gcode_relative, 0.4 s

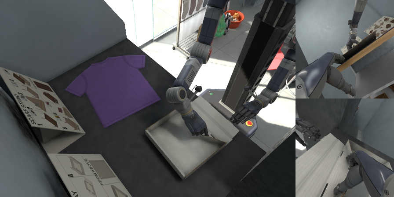R 496 104 777, -20 2 -98, 6 100 0, 72, tips 15 -12 123, 15 105 124, 6 43 74, -10 40 66, -21 39 60. L 297 180 730, 82 -4 -57, -57 3 -82, 96, tips 15 12 123, 21 -106 124, 4 -106 125, -12 -107 122, -28 -104 103. Base. Camera 970 356 1738, -34 -47 -82, -77 64 -4

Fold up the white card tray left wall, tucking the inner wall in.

T1 G91 G1 X0.0 Y-0.4 Z-5.6 A0.0 B0.0 C0.0 S71.2
